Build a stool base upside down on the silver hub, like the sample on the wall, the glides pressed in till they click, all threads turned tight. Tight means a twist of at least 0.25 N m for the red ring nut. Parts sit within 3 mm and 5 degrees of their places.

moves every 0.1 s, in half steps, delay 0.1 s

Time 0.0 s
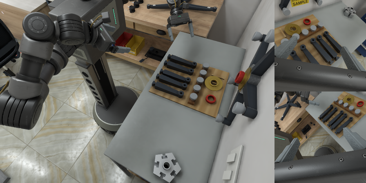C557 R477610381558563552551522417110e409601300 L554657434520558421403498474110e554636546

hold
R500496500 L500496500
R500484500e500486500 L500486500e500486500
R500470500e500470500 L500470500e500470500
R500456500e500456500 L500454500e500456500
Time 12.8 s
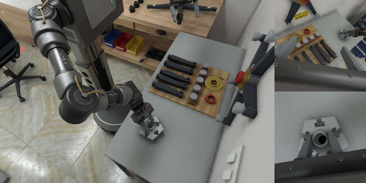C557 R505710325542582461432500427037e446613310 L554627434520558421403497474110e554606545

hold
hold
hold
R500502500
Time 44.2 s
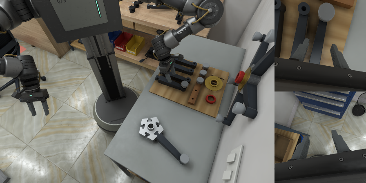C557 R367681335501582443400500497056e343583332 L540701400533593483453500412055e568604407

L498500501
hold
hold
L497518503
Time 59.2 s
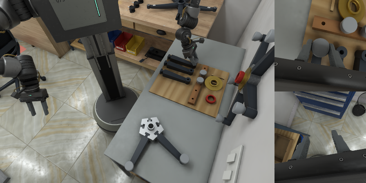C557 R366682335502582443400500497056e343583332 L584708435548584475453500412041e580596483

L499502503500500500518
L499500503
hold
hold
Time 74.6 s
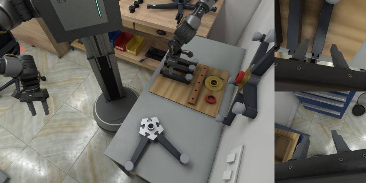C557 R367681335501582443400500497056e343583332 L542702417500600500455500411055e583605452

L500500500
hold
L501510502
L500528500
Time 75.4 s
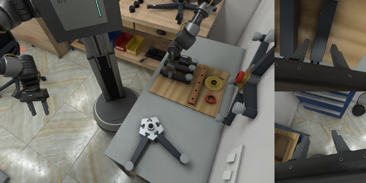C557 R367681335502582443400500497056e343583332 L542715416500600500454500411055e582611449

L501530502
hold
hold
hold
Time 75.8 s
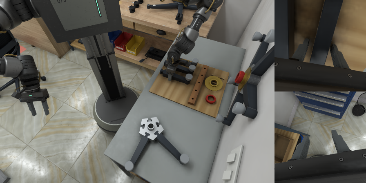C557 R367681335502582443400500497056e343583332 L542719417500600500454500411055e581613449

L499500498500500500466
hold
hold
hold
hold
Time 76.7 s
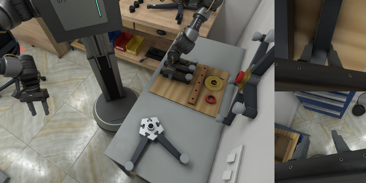C557 R367681335501582443400500497056e343583332 L542718416500600500454500411034e581612449

L496412482499494498500
L492416456499486498500
L488442422500474500500
L486474397502468499500e488496403
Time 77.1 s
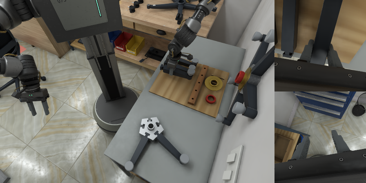C557 R367681335501582443400500497056e343583332 L541702411500600499461499408034e582606445

L485492387502464499500
L485496387500464500500
L482498390499464498500
L483498394499464498500
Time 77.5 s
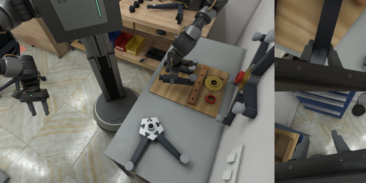C557 R367682335501582443400500497056e343583332 L539700391500600501482501402034e578606429

L482498392497464499500e460494408
L484498392497466499500e456484409
L483496388499466498500e450490411
L484498390500464500500e447502418
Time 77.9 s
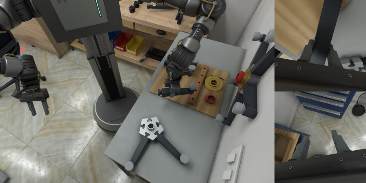C557 R367681335501582443400500497056e343583332 L535700369500600500508500400034e570606411

L484498392498464501500e443504422
L485510402497466499500
L486530412499470498500
L491546438499480498500
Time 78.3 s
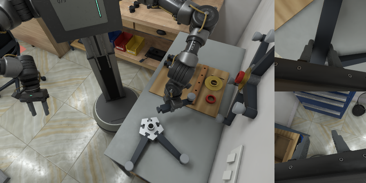C557 R367681335501582443400500497056e343583332 L531701344500600500535500406034e555608391

L497548470499490498500
L500536494
hold
L501502504
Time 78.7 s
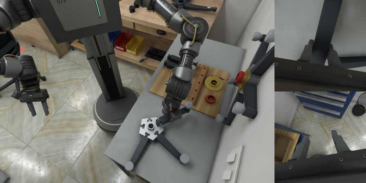C557 R367682335502582443400500497056e343583332 L530710338500600500542500409034e550613388

hold
hold
L497502499
L497506499501502502500
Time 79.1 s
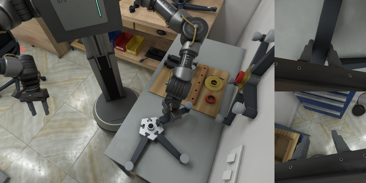C557 R367681335502582443400500497056e343583332 L530710338500600500542500409034e550613388

L498516501
L501524502500500500500
L499534503
L500538500
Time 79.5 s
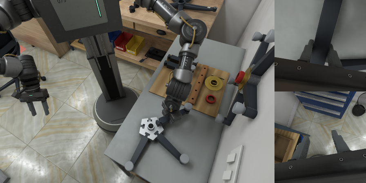C557 R367681335501582443400500497056e343583332 L530714338499600500541501409034e549617388

L500534500
L500526500
L500514500
hold
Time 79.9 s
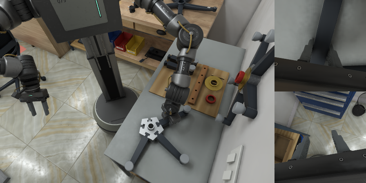C557 R367681335502582443400500497056e343583332 L530720338499600500541501409034e547620387

hold
hold
L500500500500500500521
hold
hold
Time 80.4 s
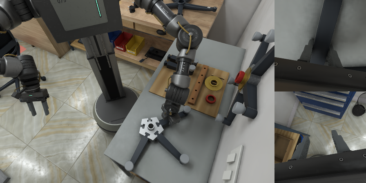C557 R367681335502582443400500497056e343583332 L530721338499600500541500409034e547620387

hold
hold
hold
L498482501
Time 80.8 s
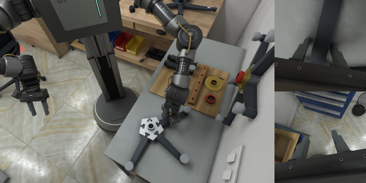C557 R367681335502582443400500497056e343583332 L530721338500600500541500409055e547620387

L498452501
L502424508500502500500
L504406520500504500500e542436520
L511418547500512500500
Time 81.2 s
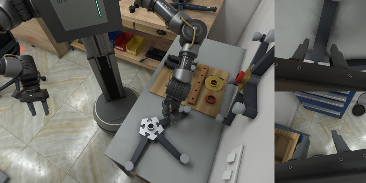C557 R367682335502582443400500497056e343583332 L530708340500600500540500408055e553612390

L516448577500520500500
L520480603502526499500
L523494610503530501500
L523500612503530501500
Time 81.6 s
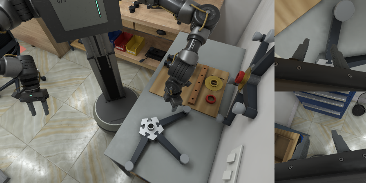C557 R367681335502582443400500497056e343583332 L533701355500600500526500404055e562607399

L523502610500530500500
L522502608500530500500
L523502610500530500500
L523502610500528500500e538488591
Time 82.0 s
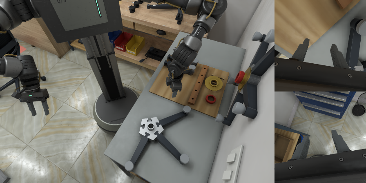C557 R367681335502582443400500497056e343583332 L538701378500600500505500400055e573606417

L522502608502528499500
L523502610503530501500
L520500609501530502500
L520500609500528500500
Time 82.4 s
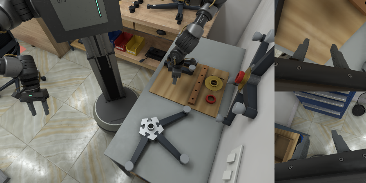C557 R367681335502582443400500497056e343583332 L544701403500600500481500402055e582604442

L523500610500528500500
L522502608500530500500
L522502607500530500500
L519502591500524500500
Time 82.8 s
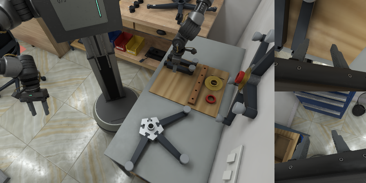C557 R367681335502582443400500497056e343583332 L548702422500600499464500407055e583602459

L514500569502518499500
L508500539500510500500
L503500516500504500500
hold
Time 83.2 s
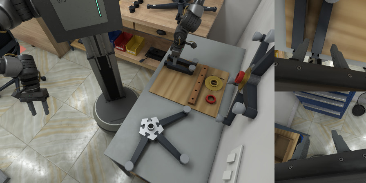C557 R367681335502582443400500497056e343583332 L551702435500600499454500411055e582597476

hold
hold
L500518500
L500540500
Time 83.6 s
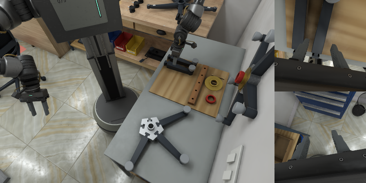C557 R367681335502582443400500497056e343583332 L551703435500600500454500411055e582598475

L500564500
L500574500
L500562500
L500540500
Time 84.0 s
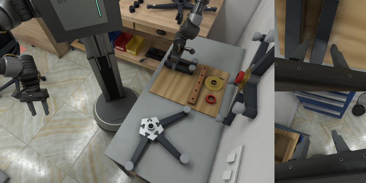C557 R367681335502582443400500497056e343583332 L551715435500600500454500411055e582602469

L500518500
L498506501
hold
L500500500500500500466
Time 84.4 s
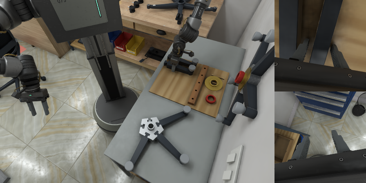C557 R367681335502582443400500497056e343583332 L550719435500600500454500411055e582605467

hold
hold
hold
hold
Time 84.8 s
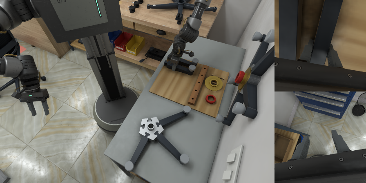C557 R367681335501582443400500497056e343583332 L551719435500600500454500411034e582605467

hold
L500494500
L500470500
L497442497
L489418487500490500500
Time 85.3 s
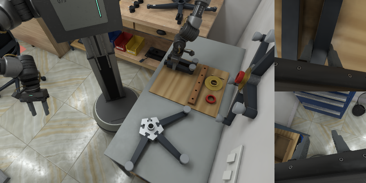C557 R367681335501582443400500497056e343583332 L551713435500600500454500411034e582602470

L481412473500480500500
L476434459502468499500
L471464448502462499500e507506437
L469488443500460500500
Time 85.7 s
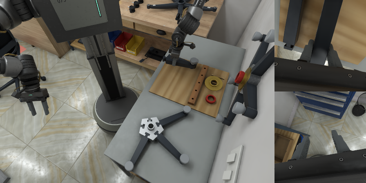C557 R366681335502582443400500497056e343583332 L547700429500600500469500405034e583600469

L469496443499460498500
L466498448500458500500
L466498448500458500500
L466498448500458500500
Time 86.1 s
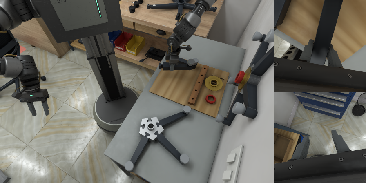C557 R367681335501582443400500497056e343583332 L539700416500600500502500400034e583603450

L466498446499460498500
L468498445499460498500e484506417
L468498445500458500500
L468498445500458500500
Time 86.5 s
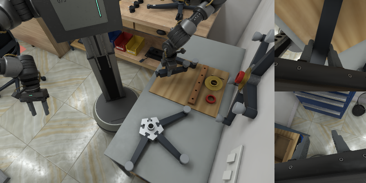C557 R367681335501582443400500497056e343583332 L533700405500600500530500405034e580605433

L466498448500458500500
L466498448500458500500
L468498447500458500500
L468498447500460500500
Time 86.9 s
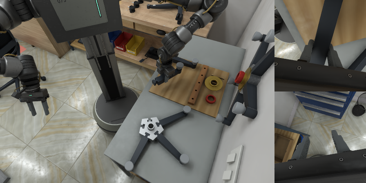C557 R367681335501582443400500497056e343583332 L527700396500600500554500416034e576606423

L466498446500460500500
L466498446500460500500e467496437
L468498447499460498500e469482436
L468498447500458500500e463482438
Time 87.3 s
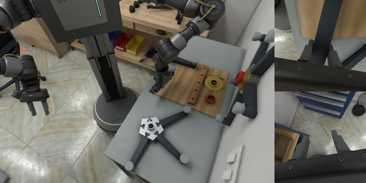C557 R367681335501582443400500497056e343583332 L520700385500600500576500435034e570607411

L468498445500458500500
L468498447500458500500
L468498447500460500500
L469498449500460500500
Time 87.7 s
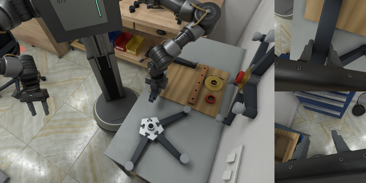C557 R367681335501582443400500497056e343583332 L513700374500600500592500460034e563605400

L468498447500458500500
L466498448500458500500
L466502446500460500500
L468518447499460498500
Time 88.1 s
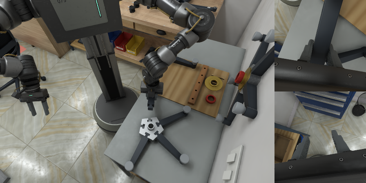C557 R367681335501582443400500497056e343583332 L506700363500600500599500489034e556607391

L472536452500464500500
L482546470500476500500e469530481
L492544488500490500500e480524490
L497528499
